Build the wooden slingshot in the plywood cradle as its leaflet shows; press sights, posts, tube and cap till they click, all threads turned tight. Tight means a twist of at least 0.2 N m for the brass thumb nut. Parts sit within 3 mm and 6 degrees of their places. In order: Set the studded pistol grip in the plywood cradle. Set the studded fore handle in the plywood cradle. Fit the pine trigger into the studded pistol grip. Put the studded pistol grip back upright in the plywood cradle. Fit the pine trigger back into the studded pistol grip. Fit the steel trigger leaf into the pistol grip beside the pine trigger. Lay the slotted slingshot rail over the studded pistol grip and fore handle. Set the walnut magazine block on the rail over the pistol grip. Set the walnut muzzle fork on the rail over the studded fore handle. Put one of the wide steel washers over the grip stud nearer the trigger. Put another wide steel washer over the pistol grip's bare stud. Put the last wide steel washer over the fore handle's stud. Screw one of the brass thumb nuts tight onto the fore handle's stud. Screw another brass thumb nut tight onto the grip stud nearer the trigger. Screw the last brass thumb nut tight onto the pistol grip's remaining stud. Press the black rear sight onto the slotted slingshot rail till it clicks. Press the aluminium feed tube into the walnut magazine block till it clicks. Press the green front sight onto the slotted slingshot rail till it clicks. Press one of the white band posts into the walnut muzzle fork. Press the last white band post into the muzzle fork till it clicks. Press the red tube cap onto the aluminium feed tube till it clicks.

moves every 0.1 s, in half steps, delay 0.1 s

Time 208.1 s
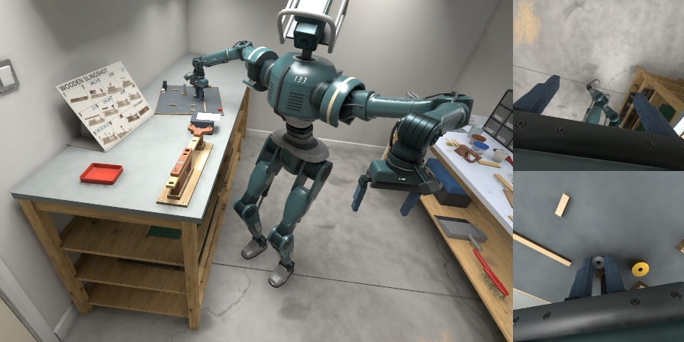C535 R430665663500600500418500557017e497584640 L584609372500600500400500505110e638562424

R502418480
R503434459e529474501
R504458425
R506478396
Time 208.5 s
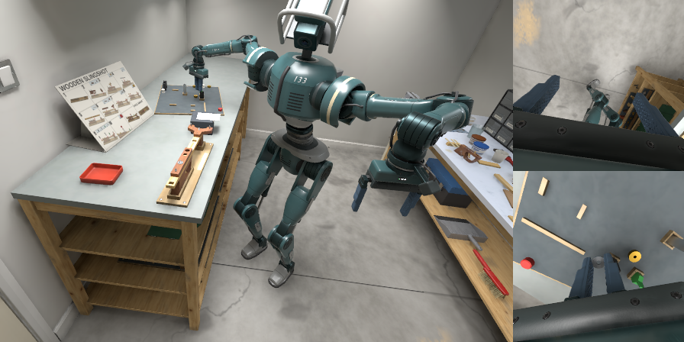C535 R431651654500600500418500558017e502577641 L584609372500600500400500505110e638563424

R509486378
R511488370e509486499
R509488367e497494499
R509488367e485496498
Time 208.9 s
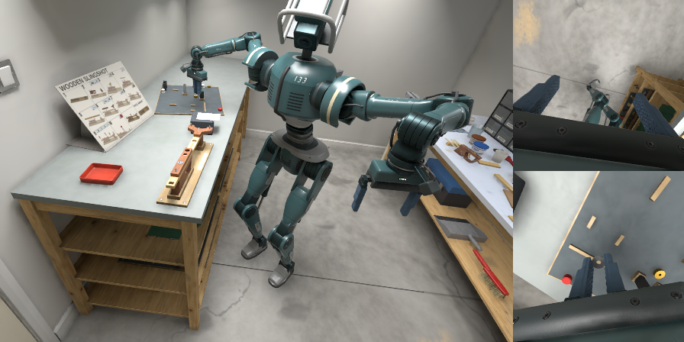C535 R432648627500600501418499558017e504574640 L584609372500600500400500505110e638562424

R509490367e469496495
R508490365e456498493
R509488367e447506492
R510488368e433510486
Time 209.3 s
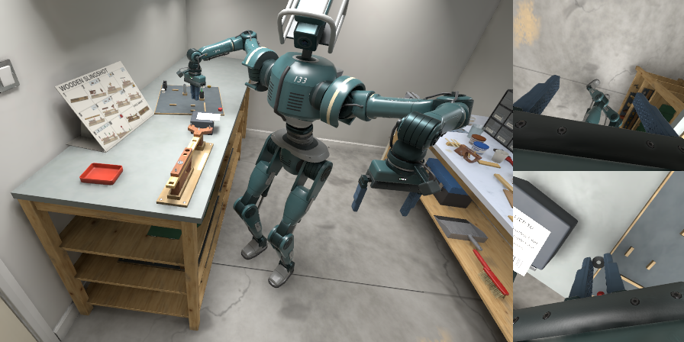C535 R434645599500600501418499557017e496573639 L584609372500600500400500505110e638562424

R508488369e420520480
R510490368
R507488368
R510488368
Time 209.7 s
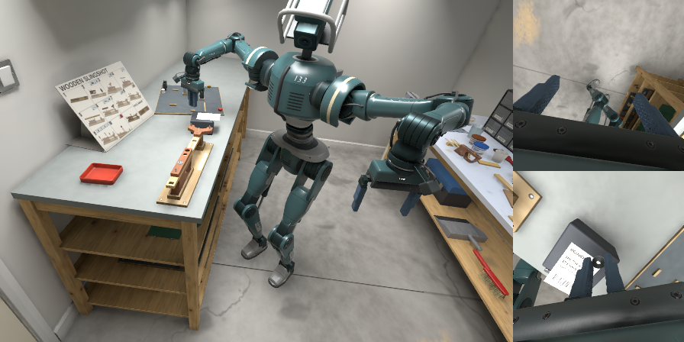C535 R436643571499600500418499557017e477578633 L584609372500600500400500505110e638562424

R509488367
R507488368
R507490368
R507492368
